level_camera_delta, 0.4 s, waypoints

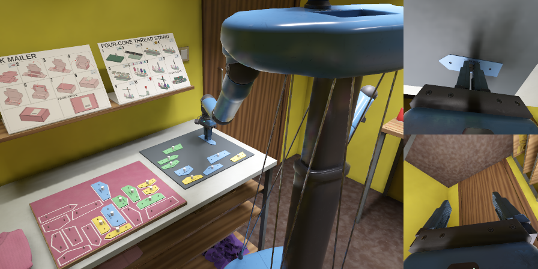R 728 674 1440, -17 82 54, -95 0 -30, 94. L 22 818 1521, 0 100 0, -61 0 80, 11. Base. Camera 846, -1 46 89, 100 2 0

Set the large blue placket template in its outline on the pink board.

R500500500 L500461500500500500489 B500500500
